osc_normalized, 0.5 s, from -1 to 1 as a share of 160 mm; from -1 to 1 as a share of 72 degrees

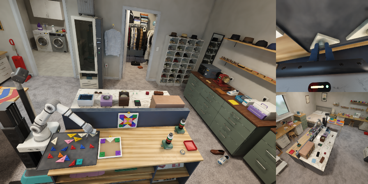R 597 -44 34, 12 44 -89, -97 26 0, 15. Base. Camera 801 -1061 1255, 20 83 -53, 98 -16 13

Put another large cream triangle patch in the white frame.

[-0.001, -0.006, 0.065, 0.000, 0.000, 0.000, 1.00, 0.000, 0.000, 0.000]
